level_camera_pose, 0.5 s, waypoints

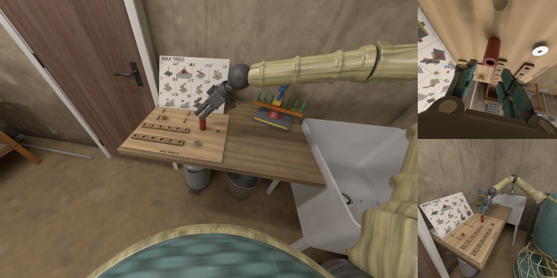R -28 357 564, -60 76 25, -39 0 -92, 52. Base. Camera 477, 0 69 72, 100 0 0
R493589391440576525461500408052 B500500500

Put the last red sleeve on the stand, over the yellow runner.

R491596392
